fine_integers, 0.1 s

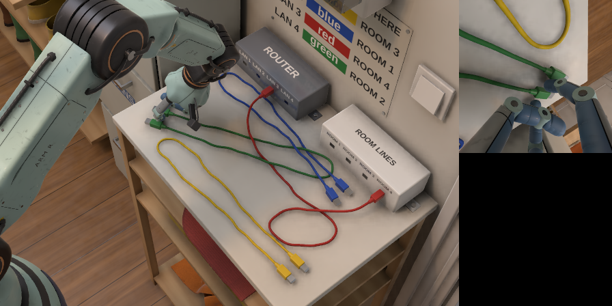R 419 325 15, -31 29 -90, -64 64 43, 33, tips 0 28 103, 19 11 147, -20 11 146. Base. Camera 156 -559 1149, 24 53 -82, 91 -42 0
41864,32491,1499,11198,-26802,-5956,3278,0,2818,10251,1928,1120,14703,-1963,1141,14636,0,0,0

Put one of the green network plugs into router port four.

41908,32439,1510,11200,-26802,-5964,3027,0,2812,10203,1537,870,14704,-1598,932,14680,1,-1,0
